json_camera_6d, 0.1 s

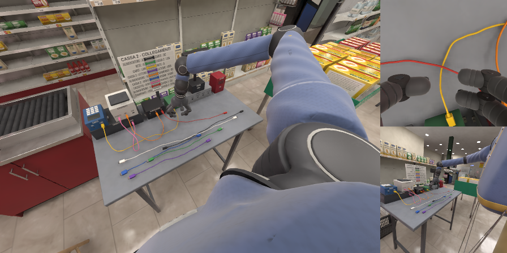R -80 -80 969, -13 57 81, -98 5 -20, 32, tips 0 -28 159, 15 27 160, -15 27 160. Base. Head -36 50. Camera 784, 0 -64 -77
{"arm": {"position": [-0.080, -0.080, 0.969], "rotation": [0.155, 0.818, -0.554, -0.979, 0.051, -0.198], "gripper": 0.032, "thumb": [0.000, -0.028, 0.159], "index": [0.015, 0.027, 0.160], "middle": [-0.015, 0.027, 0.160]}, "base": [0.000, 0.000, 0.000], "head": [-0.630, 0.868]}

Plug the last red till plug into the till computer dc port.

{"arm": {"position": [-0.017, -0.090, 0.982], "rotation": [-0.077, 0.819, -0.569, -0.993, -0.113, -0.029], "gripper": 0.032, "thumb": [0.000, -0.029, 0.159], "index": [0.015, 0.028, 0.160], "middle": [-0.015, 0.027, 0.160]}, "base": [0.000, 0.000, 0.000], "head": [-0.629, 0.868]}
